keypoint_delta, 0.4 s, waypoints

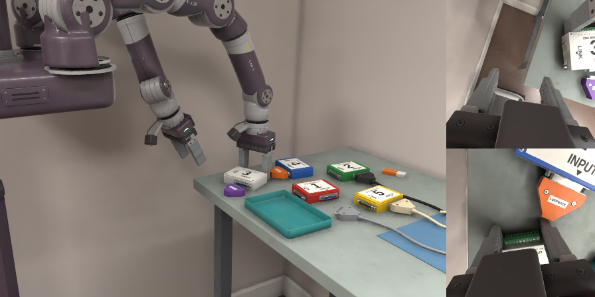R 93 457 1167, 0 100 2, 82 1 -57, 60. L -82 411 1173, 37 88 29, 64 -1 -77, 66. Camera 471, 0 31 95, 100 -1 0

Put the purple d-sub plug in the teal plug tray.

R500470499 L500499500
